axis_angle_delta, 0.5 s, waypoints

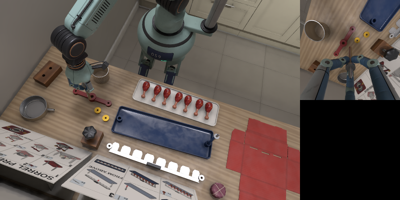R 469 -224 170, 0 0 -100, 100 1 0, 5, tips 0 -10 145, 10 6 145, -8 5 145. Base. Camera 826 71 910, -46 -5 -89, -27 96 9

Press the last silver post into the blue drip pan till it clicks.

position: 3.3 14.0 -0.9; rotation: 0.99 -0.14 0.08 0.4; gripper: 2.8; thumb: 0.0 2.5 -1.7; index: -3.1 -1.8 -2.7; middle: 3.1 -1.9 -2.9
base: 0.0 0.0 0.0
